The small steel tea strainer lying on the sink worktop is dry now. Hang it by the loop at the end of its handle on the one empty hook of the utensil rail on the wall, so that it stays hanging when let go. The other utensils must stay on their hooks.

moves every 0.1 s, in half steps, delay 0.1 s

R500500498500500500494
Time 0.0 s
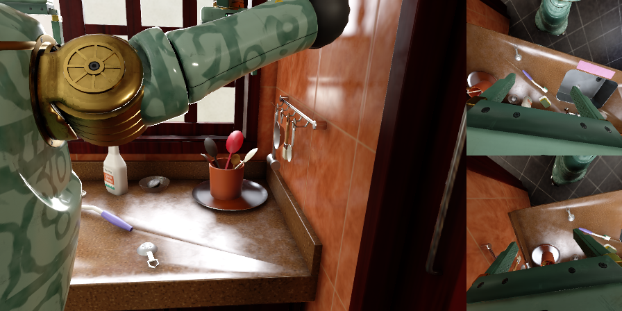C519 R496520444500600501401500486110e528492384 L394515438500600500401500486110e335472398

R496508499 L500500498
R490522502500500500481
R479546505
R465572506500500500484
R457588508
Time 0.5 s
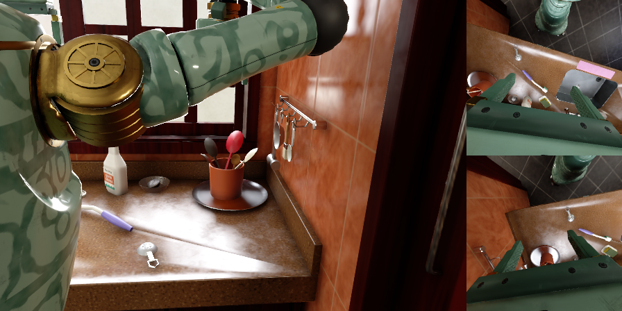C519 R491530445500600500401500486074e528497386 L394515438500600500401500486110e335472398

R457588510
R459580510500498500485e496544526
R465566506500496500500e496564528
R470558505500496502500e496572526
R472556505500496502492e491572523 Le500500500
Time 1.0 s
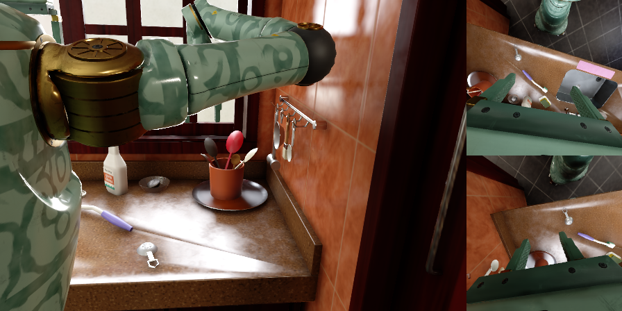C519 R481551447500600500401500484059e527511394 L394515438500600500401500486110e335472398

R467568508500496500500e485576524 Le500500500
R455586509500494500500e477590526
R449596510500492500500e469592526
R449598510500492500500e466586521
R449602510500490500500e463582515
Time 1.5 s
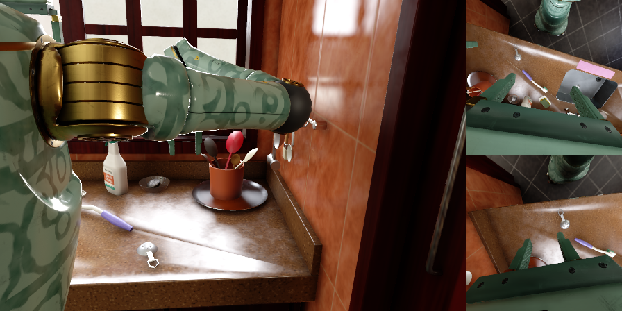C519 R469574451500600500402500478051e520534401 L394515438500600500401500486110e335472398

R451600510502490500500e462574511
R451600510502490500500e461568507
R451600510500488502500e458564506
R453602509500488502500
R455600509502490500500
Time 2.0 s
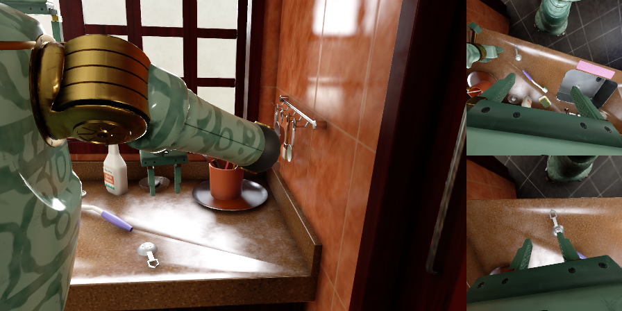C519 R457599453500600500405500469051e511549403 L394515438500600500401500486110e335472398

R459600510502490500500
R463604507500488500500
R468598506500490500500
R479586505502494500500
R488564503502496500500
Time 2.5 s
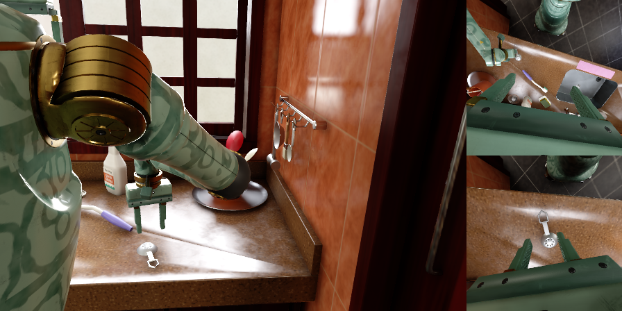C519 R447629456500600499408500461051e496565403 L394515438500600500401500486110e335472398

R494540501
R498520500
hold
hold
hold
hold
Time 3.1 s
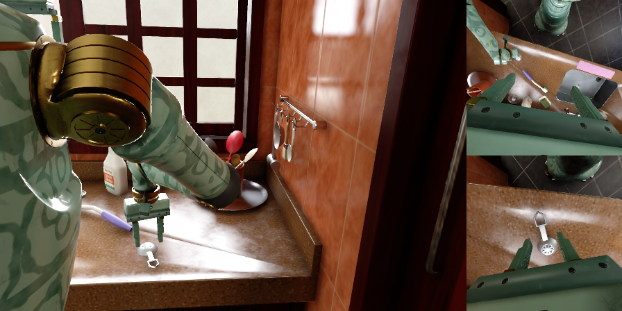C519 R446635456500600500408500460051e493568402 L394515438500600500401500486110e335472398

hold
R500496500
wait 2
R500514502500500500484
R501532506
R501544504500498502500
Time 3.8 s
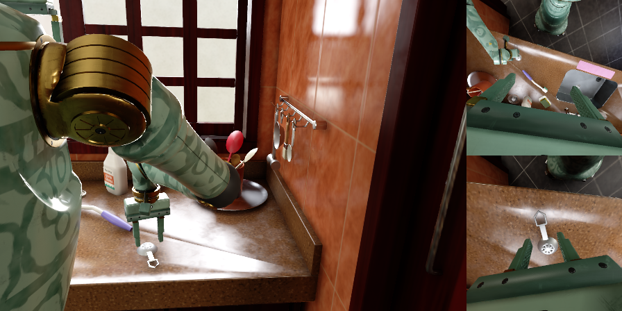C519 R446637457500600500408500460035e492569402 L394515438500600500401500486110e335472398

R500548502
R500540500
R500528498502500500500
R500516498
R500510500
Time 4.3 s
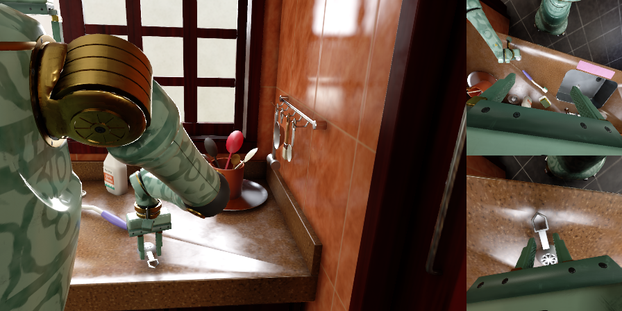C519 R446647457499600500409500459035e488572401 L394515438500600500401500486110e335472398

hold
hold
R500498498500500500466
hold
hold
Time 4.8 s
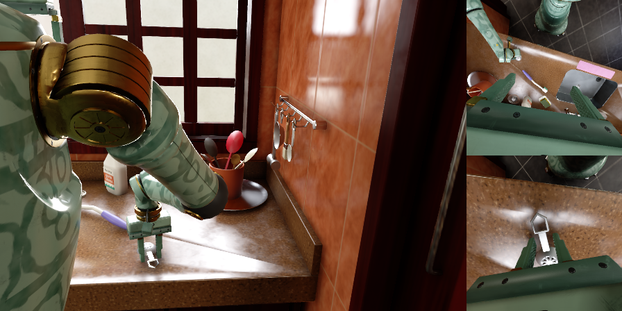C519 R446648457500600500409500459017e487572401 L394515438500600500401500486110e335472398

R500500500
hold
hold
R502488500
R504472501500500498500
R514450505499496494500
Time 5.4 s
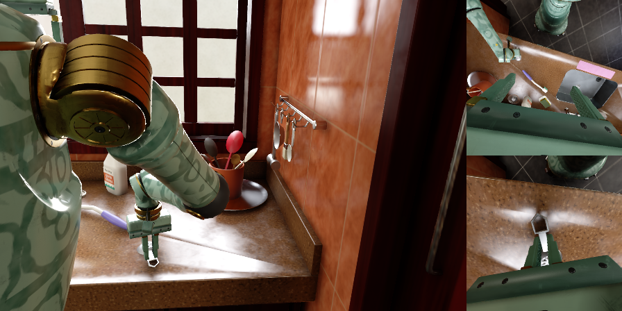C519 R446646457500600500409500459013e488572401 L394515438500600500401500486110e335472398

R529430508497492488500
R546416512495484481500
R561410516493478473500
R573412520490476467500e522416548
R579414522487474462500e515400554
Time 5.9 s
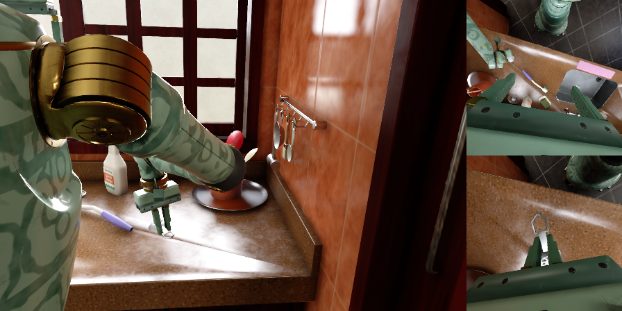C519 R458626460517599498416513447013e495561407 L394515438500600500401500486110e335472398

R586416523484472461500e506396552
R590418524480470460500e498398544
R592418523478472458500e487402538
R594420523477472456500e481406531
R594420525473474457500e472414527
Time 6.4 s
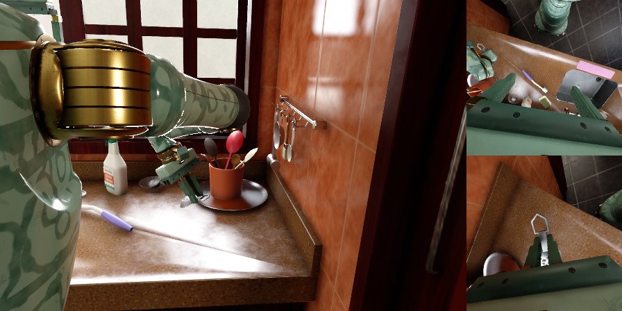C519 R481604466553584492442529424013e497534419 L394515438500600500401500486110e335472398

R592420525472476459500e470432522
R592420525472478459500
R592422525469480458500
R592422525467480458500
R592420525466482461500
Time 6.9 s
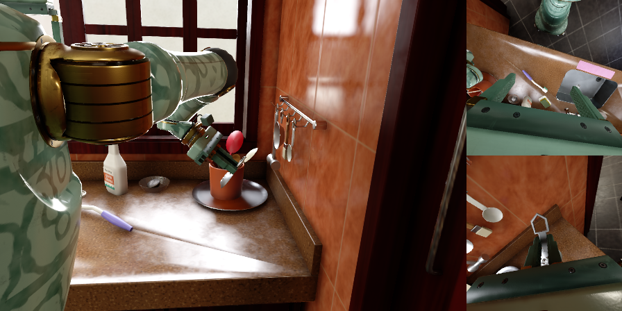C519 R509582473584552486473519406013e489516424 L394515438500600500401500486110e335472398

R590422522466486463500
R583428521471490466500
R570438518477492475500
R555448514484494483500
R537462508491496490500
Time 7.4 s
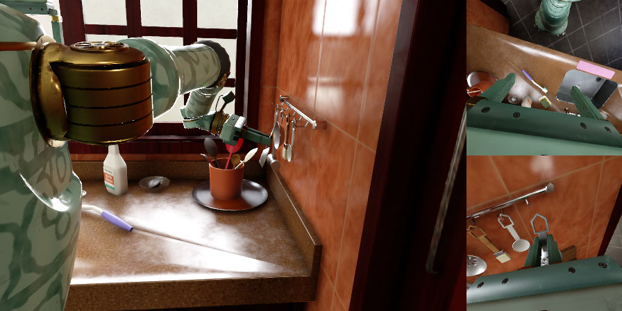C519 R530565478596525485484501401013e487514425 L394515438500600500401500486110e335472398

R521478501497498495500
R510490500
hold
R500498500
hold
R501498498500500498500
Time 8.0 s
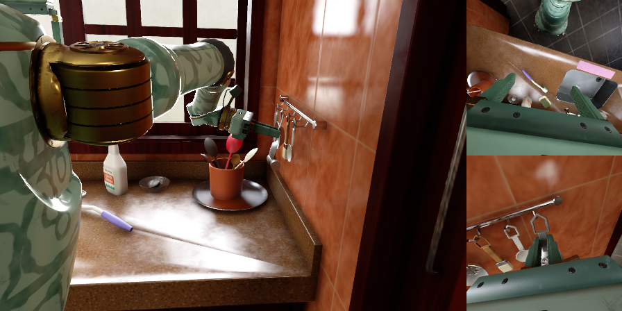C519 R533562479596523485485499401013e489513424 L394515438500600500401500486110e335472398

R508498498499500496500
R516500500499500494500
R525500500500500492500
R529500499500500490500
R529502499497500488500
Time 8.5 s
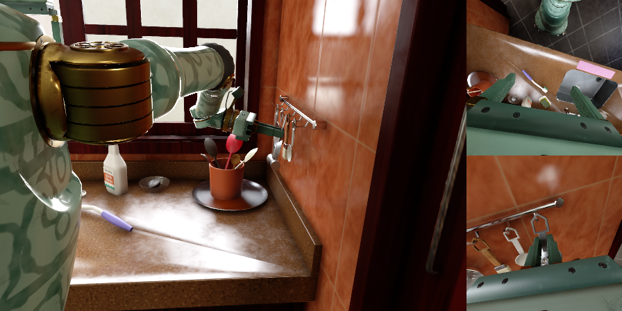C519 R537562479597517485485500401013e489517424 L394515438500600500401500486110e335472398

R525504500500500490500
R521510501500500492500
R519514502498500492500
R519516502498500492500
R518516500501498494500
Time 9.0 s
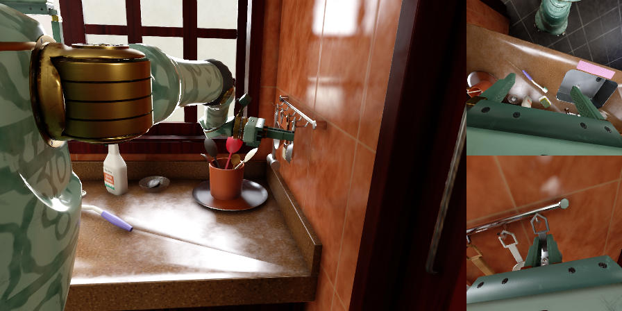C519 R544565479598509484484499401013e487526424 L394515438500600500401500486110e335472398

R516512498501498494500
R514508499499500494500
R510508500
R506504501500500498500
hold
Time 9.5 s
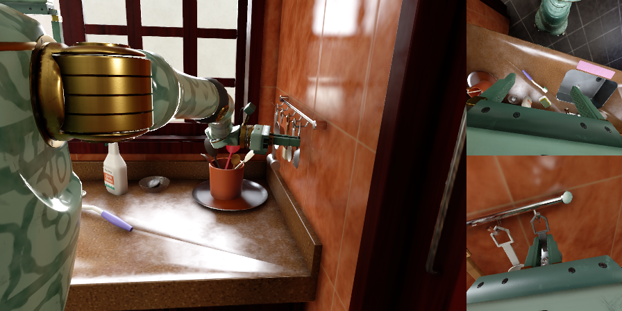C519 R548568479599504484484499401013e486532424 L394515438500600500401500486110e335472398

hold
hold
hold
R500498498500500500521
hold
hold
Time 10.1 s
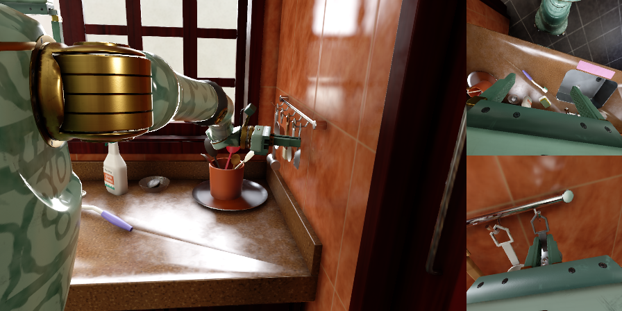C519 R548568479599504484484499401021e486533424 L394515438500600500401500486110e335472398

hold
hold
R492500500
R482498502
R466498504500500502500
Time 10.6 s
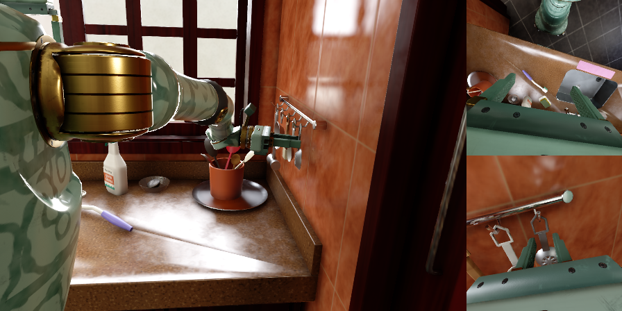C519 R547568479599504484484499401034e486533424 L394515438500600500401500486110e335472398

R450498506501500504540
R438498509503500512540
R431500511502500518540
R430500509503500520537
R434500508504502517500
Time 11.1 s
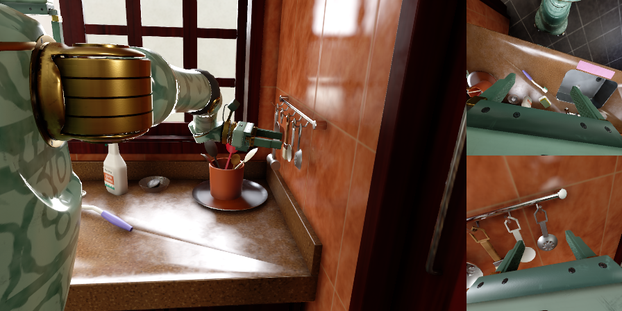C519 R531568482598514485485499401097e480525427 L394515438500600500401500486110e335472398

R450498506503502512500
R470498503
R486500501
R498500499
hold
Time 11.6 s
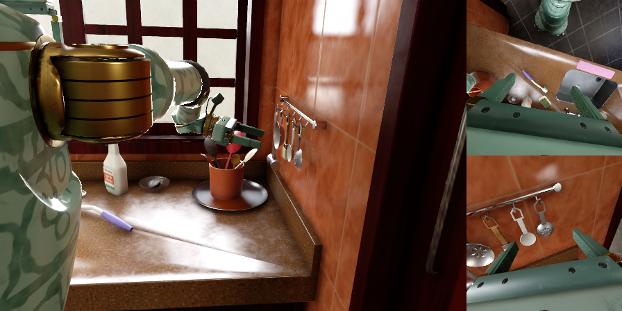C519 R522568483597521484484500401110e477524428 L394515438500600500401500486110e335472398

hold
hold
hold
hold
hold
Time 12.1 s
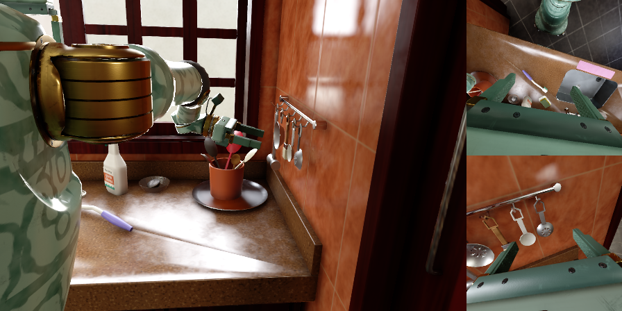C519 R522568483597521484484500401110e477524428 L394515438500600500401500486110e335472398

hold
hold
hold
hold
hold
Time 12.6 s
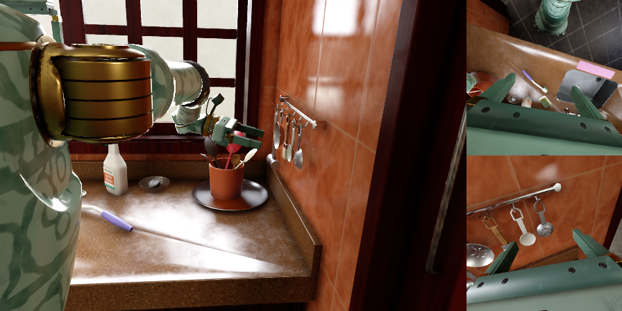C519 R522568483597521484484500401110e477524428 L394515438500600500401500486110e335472398

hold
hold
hold
hold
hold
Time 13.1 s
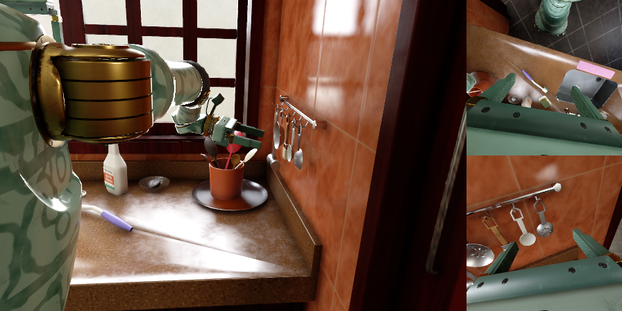C519 R522568483597521484484500401110e477524428 L394515438500600500401500486110e335472398

done
